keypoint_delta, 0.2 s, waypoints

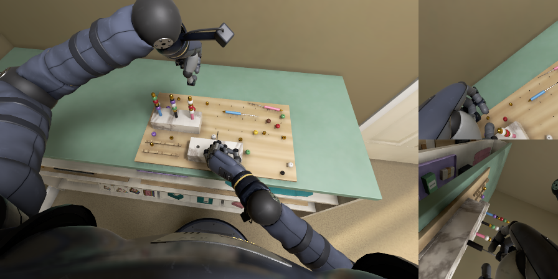R 43 505 270, 14 33 93, -99 -2 15, 10, tips 18 29 106, 18 65 108, 6 44 74, -10 40 66, -21 40 59. L -38 349 396, 4 100 -1, -17 -1 -98, 7, tips 17 -31 106, 18 -63 107, 6 -43 73, -10 -40 65, -22 -39 59. Base. Head 8 60. Camera 608, 0 86 50, 100 0 0

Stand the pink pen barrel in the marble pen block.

R526477505497533485506533485t501499500i501500500m500500500r500500500l500500500 L537527510490501499489500508t500502501i500498501m500500501r500500501l500500501 B500500500
